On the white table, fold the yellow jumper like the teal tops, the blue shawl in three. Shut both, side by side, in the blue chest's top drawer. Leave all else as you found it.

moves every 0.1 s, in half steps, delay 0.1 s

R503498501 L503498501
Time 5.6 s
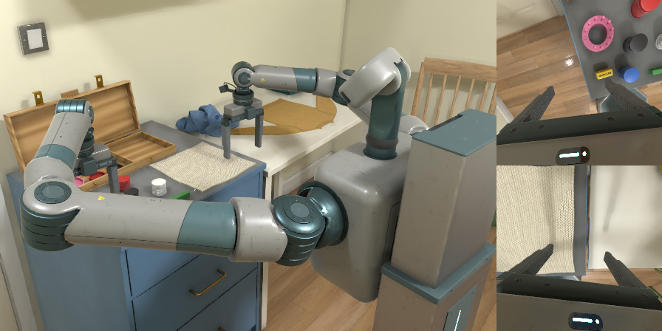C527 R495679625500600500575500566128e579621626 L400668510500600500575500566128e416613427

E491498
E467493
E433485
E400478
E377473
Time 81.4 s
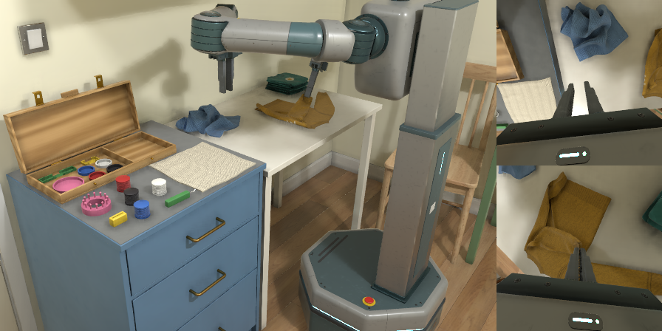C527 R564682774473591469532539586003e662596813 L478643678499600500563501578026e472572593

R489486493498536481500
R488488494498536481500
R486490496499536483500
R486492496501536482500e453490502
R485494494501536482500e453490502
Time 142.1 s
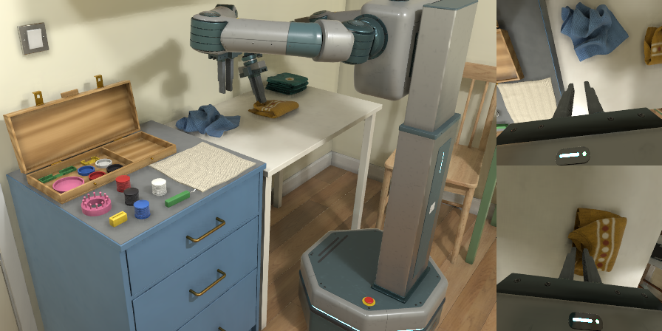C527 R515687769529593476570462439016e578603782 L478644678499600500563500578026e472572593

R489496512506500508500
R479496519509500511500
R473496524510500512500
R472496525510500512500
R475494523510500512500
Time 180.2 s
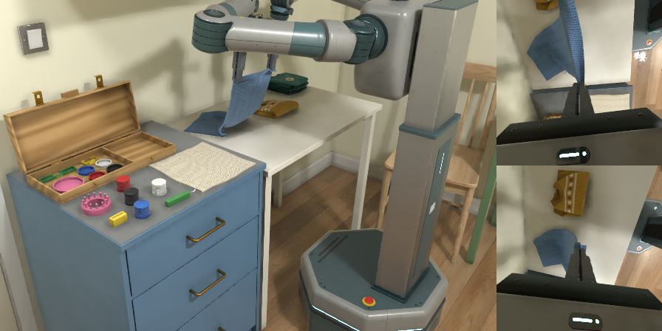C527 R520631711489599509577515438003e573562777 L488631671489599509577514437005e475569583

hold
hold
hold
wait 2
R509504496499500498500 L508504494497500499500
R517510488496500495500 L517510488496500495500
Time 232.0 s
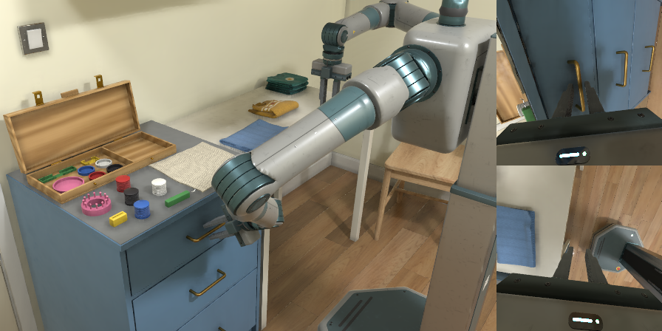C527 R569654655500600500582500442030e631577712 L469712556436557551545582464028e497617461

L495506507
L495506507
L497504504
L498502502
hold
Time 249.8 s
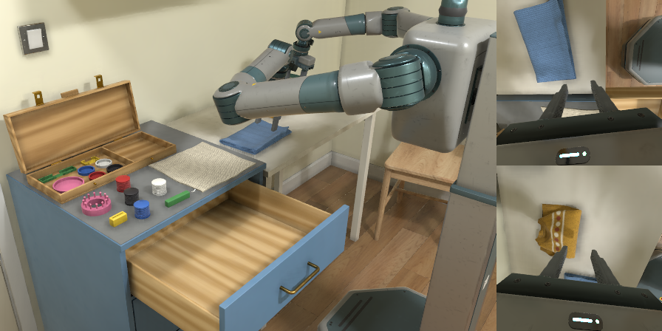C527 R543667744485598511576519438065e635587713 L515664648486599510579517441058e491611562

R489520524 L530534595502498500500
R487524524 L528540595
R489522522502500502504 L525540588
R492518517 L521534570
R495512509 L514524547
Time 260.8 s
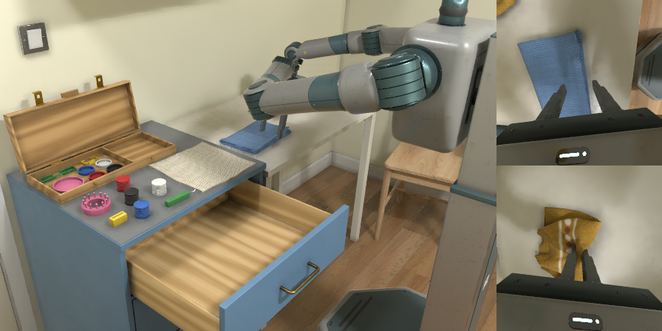C527 R534690756483598513576521438014e617602706 L520685676487599510580516442066e511618586

hold
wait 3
L500502498
L500506498
L500508498
L502510498
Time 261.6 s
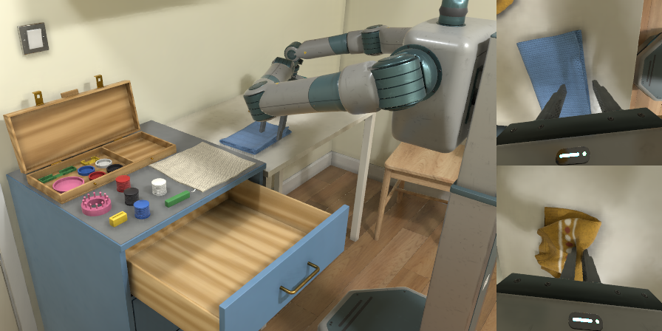C527 R534690756484598513576521438014e617602706 L520686676487599510580516442066e511619586

L502512498
L500512498
L500512500500498500500
L500512500
L502512500
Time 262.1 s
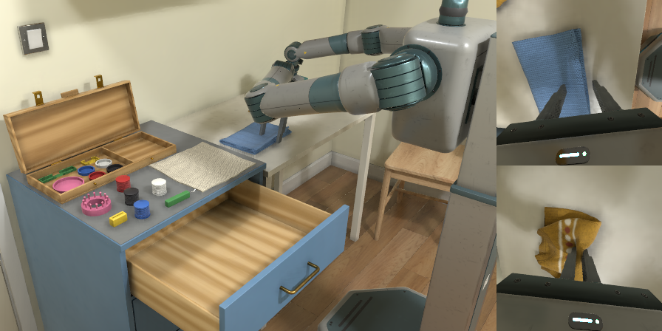C527 R534690756484598513576521438014e617602706 L520689676487599510580516443066e512620586

L500512498
L500512498
L500512498
L500512498500500498500
L500512498
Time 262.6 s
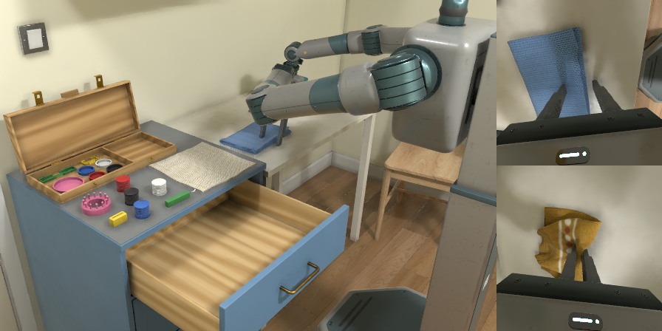C527 R534690756484598513576521438014e617602706 L520692676488599510581516443066e513622586

R500498498500500500500 L500498498500500500500
R500498498
hold
hold
hold
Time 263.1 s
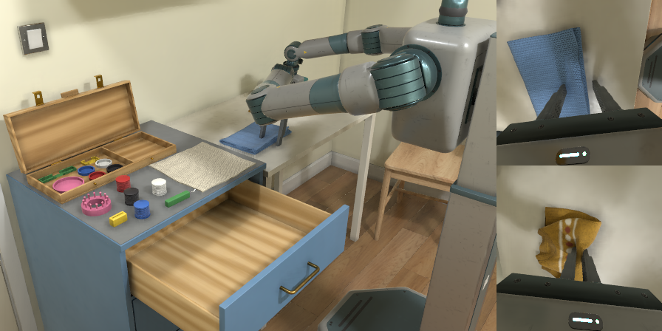C527 R534690756483598513576521438014e618601706 L520692676488599509581515443066e513622586

hold
L500500498500500500497
L498500498500500500492
L496500501
L496500501502500498494
L494500503
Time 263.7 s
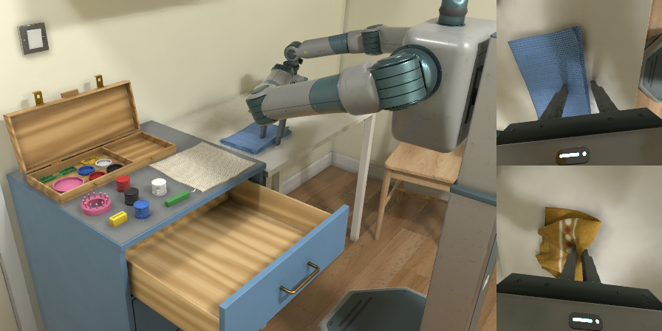C527 R534690756483598513576521438014e618601706 L519692677487599509581516443052e513622586

L494502501500502500494
L494502503500502500500
L494502503500500500495
L494500503
L494500501500500500495
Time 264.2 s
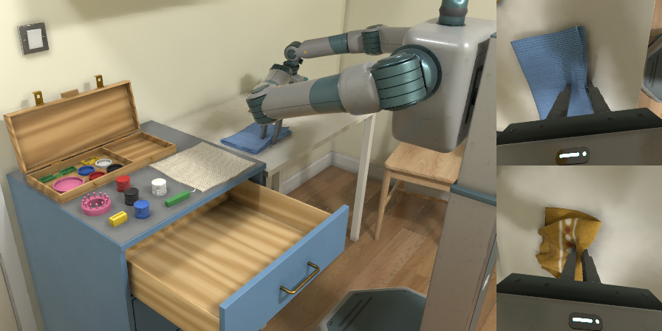C527 R534690756483598513576521438014e618601706 L518692678488599510580516442041e513621587

L494500501
L494502501500500500494
L494502503
L494502501500500500496
L494502501
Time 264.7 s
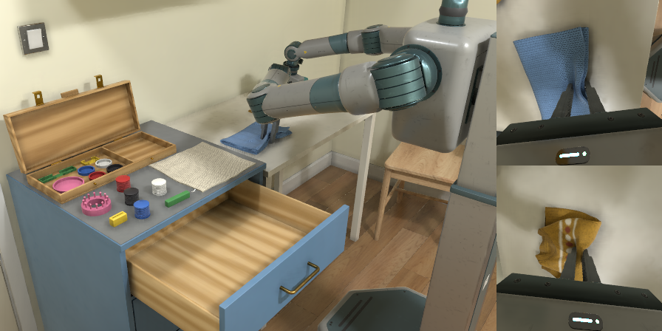C527 R534690756483598513576521438014e618601706 L517692679488599510580516442026e513621587

L494502501500500500496
L494502501
L496502501500500500494
L496502499
L496502499
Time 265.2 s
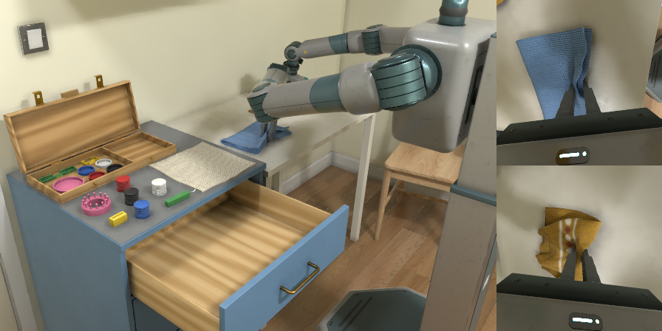C527 R534690756483598513576521438014e618601706 L516692679488599510580516442019e514621588

hold
L498502498500500498496
L498502498
hold
hold
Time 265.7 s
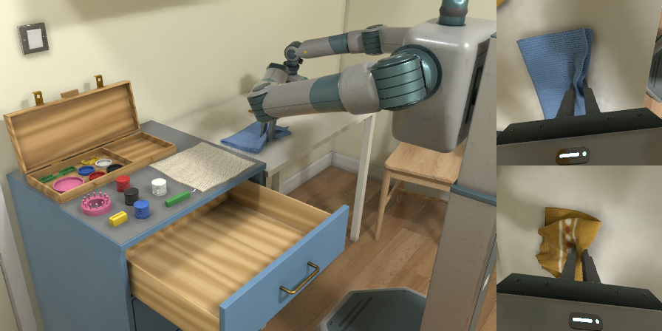C527 R534690756483598513576521438014e618601706 L516692679488599510580515442018e514620588

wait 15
L498502498498500502490
hold
L500504498498498502493
L499506496500498500493
L499504496500500500493
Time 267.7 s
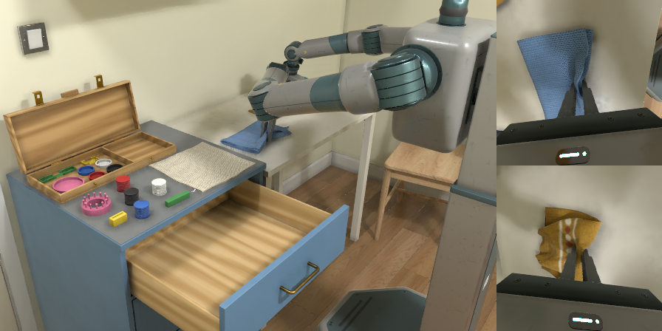C527 R534690756483598513576521438014e618601706 L516691680487599509580516442015e514620588

L498504496500500500500
hold
hold
R502492498502500502500 L499494496502500502500
R501480496505500505500 L499482496505500505500
R503464496507498509500 L499466494507500509500
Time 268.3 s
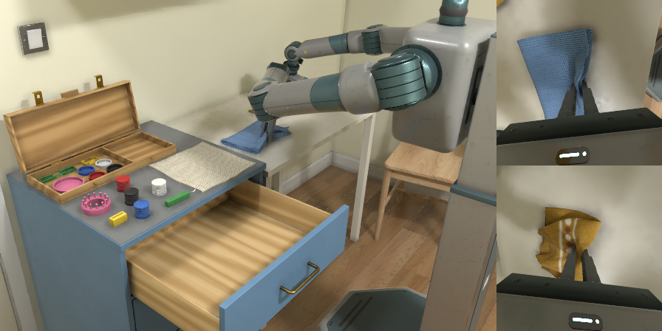C527 R534689756483598514575522438014e619601707 L516691679487599510580517443014e513620587

R505450493509498511500 L503452494509500511500
R507442491509498511500 L505442493510500513500
R509442489507498511500 L507438493509500511500
R509442489507500509500 L507440491507500511500
R511444489507500509500 L509440491507502511500
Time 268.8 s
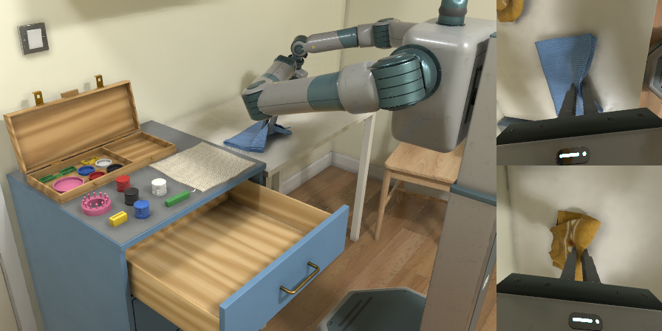C527 R535680755476595520574531441014e629596711 L516681679479596516578527444013e509618585

R511444489507500509500 L511442489507502511500
R514446486507500509500 L513442488507502509500e485474496
R516448484505500507500 L512446486505500507500
R518448482505500505500 L514448486505500505500
R520450479 L516452484502502504500
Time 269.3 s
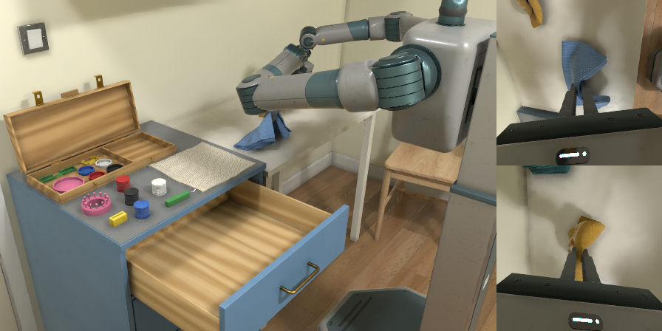C527 R538667752469592525572539442014e642589714 L519667677472593522575536445013e505611583

R521450475 L518450482
R523450471 L519452477
R524452465 L521454475
R525454462 L521456475498500500500
R527456460 L521458475
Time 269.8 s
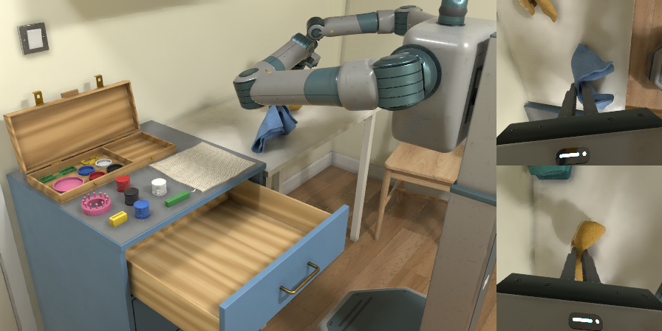C527 R543657747469591526571540443014e649584715 L523657673471593524574538445013e503607583

R529460458 L521462473
R529464458 L521466473500502500500
R527468458e524482501 L521468473e490470497
R529474458 L521470473498502498500e488454500
R529478458498498498500 L521472473e486440500
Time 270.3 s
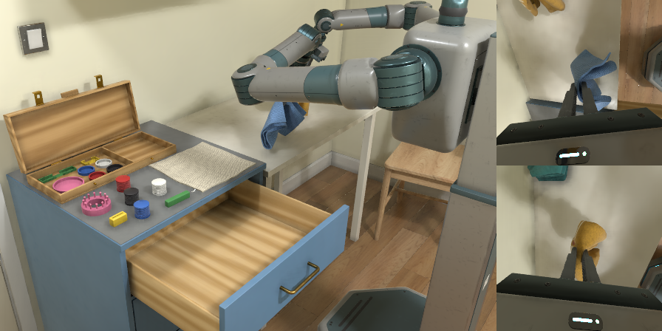C527 R550649738469591526571540443014e656580716 L528649667471593524574538444013e501601582

R531478458 L521474473496500497500e485444496
R531478456498500496500 L521474473e490454497
R530478454498500496500 L519476471498500496500e492456497
R530480452498500496500 L518478469498500496500e491458495
R532482452498500496500 L518478469498502496500e491464493
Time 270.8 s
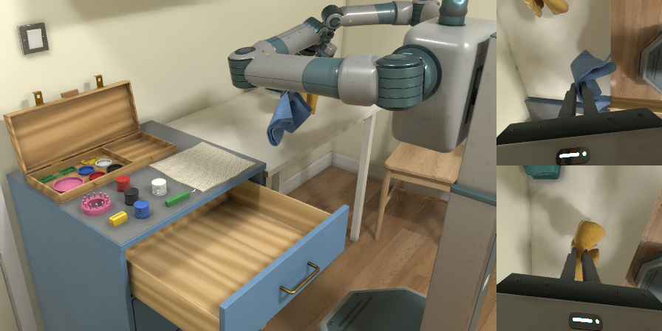C527 R556645729470592524572538442014e662578716 L532644662472594522574535443013e498590581

R532484450 L520480469498502496500
R534486449498500498500 L521482471498502496500
R534488449498500498500 L519484471e498478498
R534490449498500496500 L518486469496500499500e496462497
R529492456498500496500 L515488472e496464497
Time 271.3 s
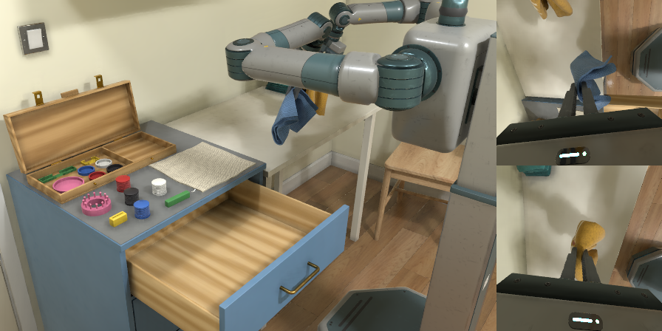C527 R563642719472593523573536442014e666577715 L536641656475595521574533441013e497586580

R522494465 L511490478498500496500
R513498478 L506496485
hold
hold
hold
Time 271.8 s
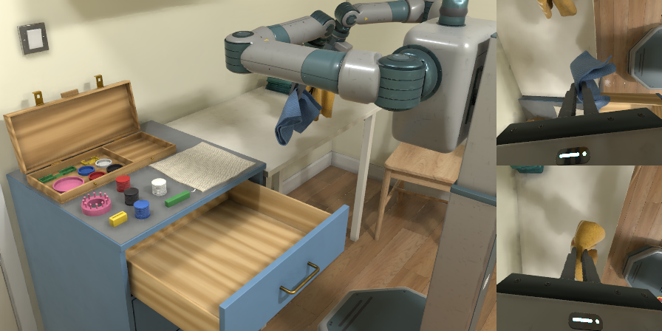C527 R567642713474594522573534441014e669577715 L538639653476595519575531441013e496582579

hold
hold
hold
hold
hold
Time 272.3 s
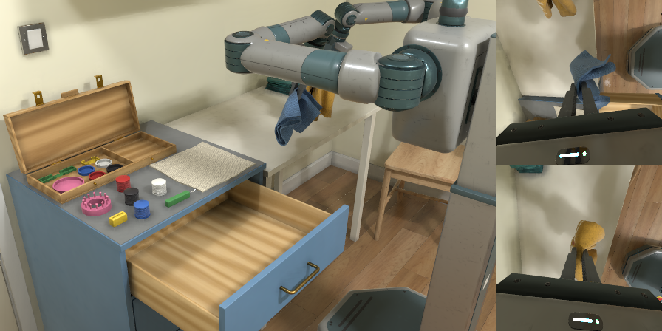C527 R568642713474594521573534441014e669577715 L538639653476595519575531441013e496582579

hold
hold
hold
hold
hold
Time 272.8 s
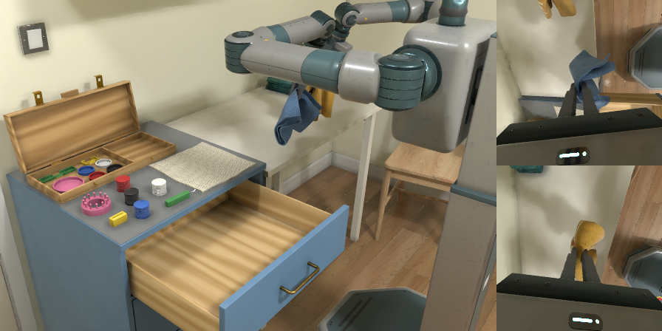C527 R568642713474594521573534441014e669577715 L538639653476595519575531441013e496582579

hold
hold
hold
hold
hold
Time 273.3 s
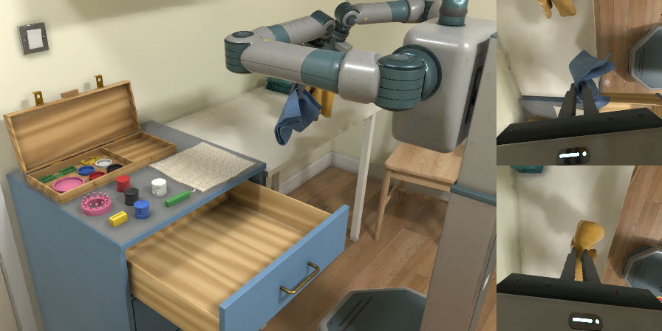C527 R568642713474594521573534441014e669577715 L538639653476595519575531441013e496582579

hold
hold
hold
hold
hold
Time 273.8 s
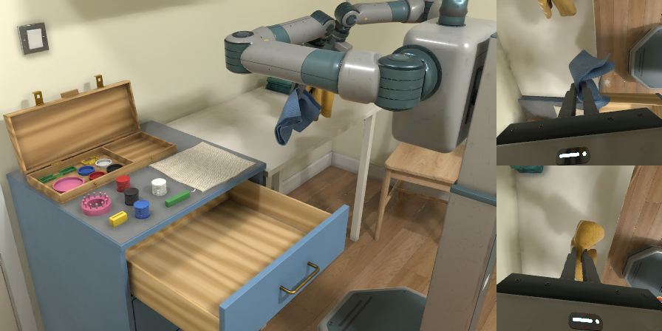C527 R568642713474594521573534441014e669577715 L538639653476595519575531441013e496582579

hold
hold
hold
hold
E497499
E480498
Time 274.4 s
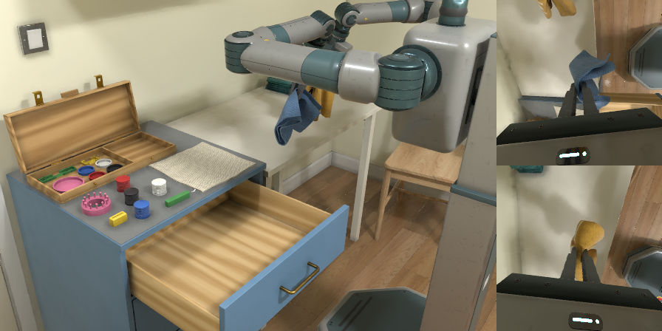C527 R568642713474594521573534441014e669577715 L538639653476595519575531441013e496582579

E451495
E417491
E388487
E371485
E370486
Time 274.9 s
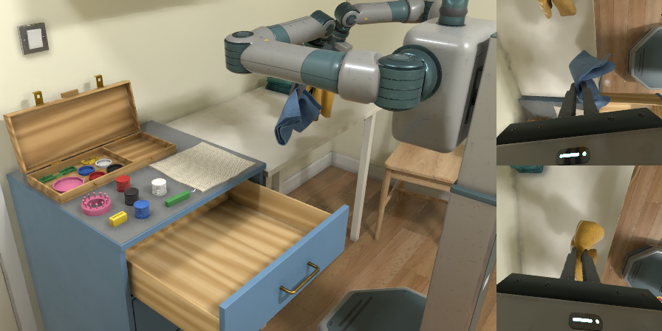C527 R568642713474594521573534441014e669577715 L538639653476595519575531441013e496582579

E384487
E412490
E448494
hold
hold
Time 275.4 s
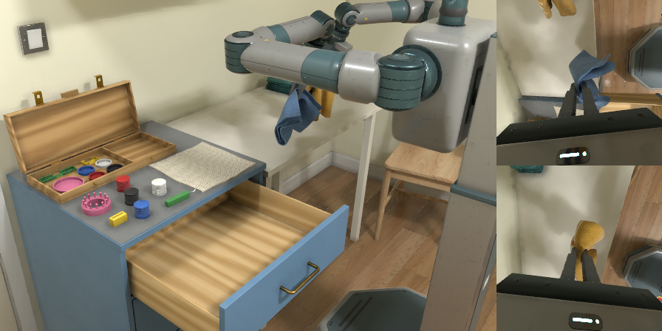C527 R568642713474594521573534441014e669577715 L538639653476595519575531441013e496582579

hold
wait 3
E503502
E521509
E548521
E571530
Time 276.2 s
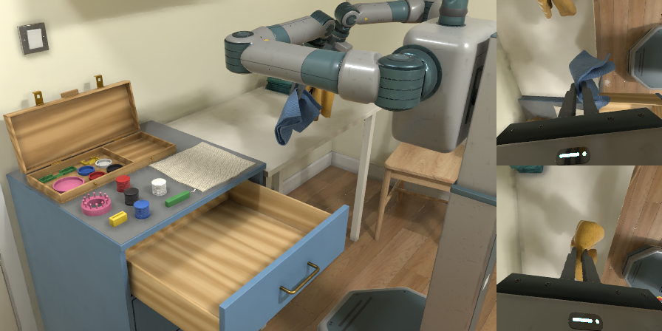C527 R568642713474594521573534441014e669577715 L538639653476595519575531441013e496582579

E574532
E554523
hold
hold
hold
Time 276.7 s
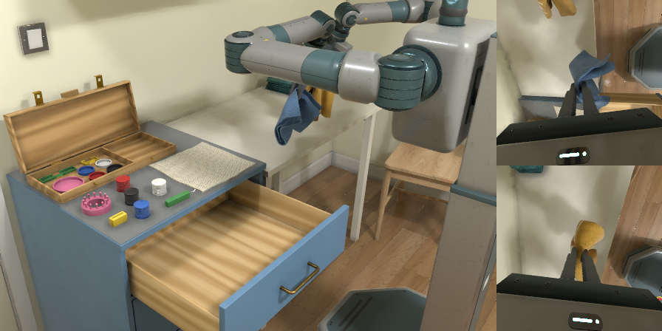C527 R568642713474594521573534441014e669577715 L538639653476595519575531441013e496582579

hold
hold
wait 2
B495505500
B486515500
B475526500
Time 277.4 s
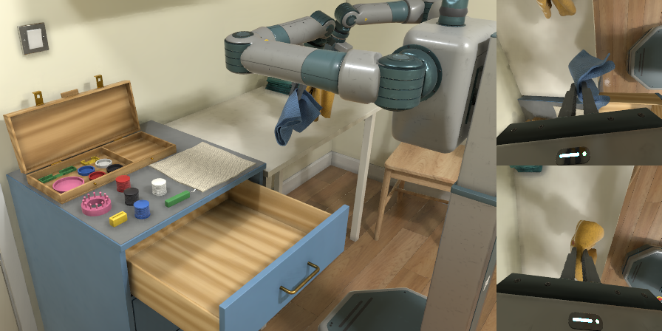C527 R568643710474594521573533441014e669577711 L539640650476595518575530441013e496582575

R500488484 B467534501
B463538501
B464538501
B468533500
B477524500
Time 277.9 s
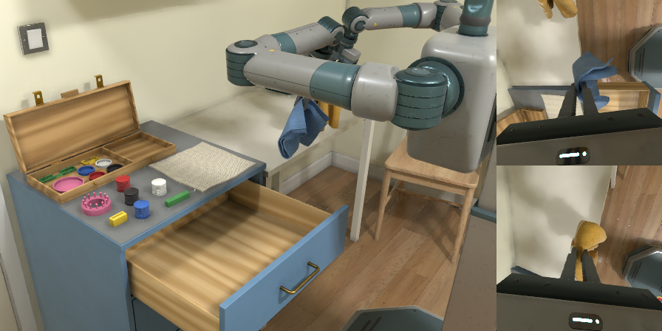C527 R570641681474594522574534442014e671577685 L541639621476595519575531441013e499582548

B488512500
B497507500
B499512501
B498525500
B496538500
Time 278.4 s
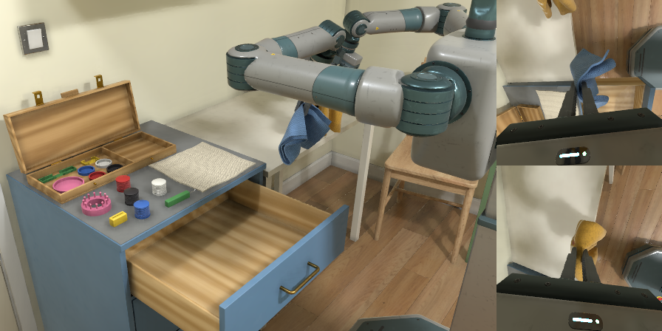C527 R568643675473594520573533441014e668577676 L539640615476595518575530441013e496582539

B494548501
B492555501
B492560500
B493562500
B493561500
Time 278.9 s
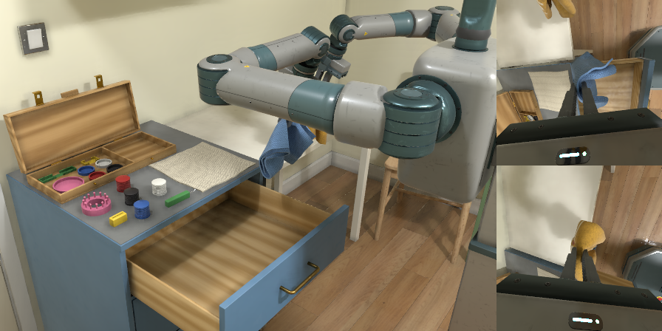C527 R551642647474594521574534442014e652577650 L522639587476595519575531441013e480582513

B493557501
B494551501
B495543501
B496532500
B498520500
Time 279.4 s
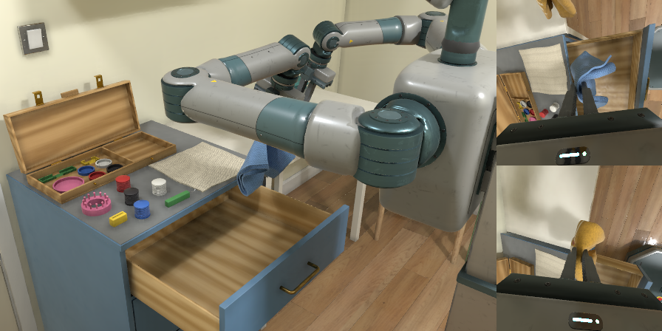C527 R537641624474594522574534442014e638577628 L508639564476595519575531441013e466582491

hold
L505498503498500501500
hold
L503498498
hold
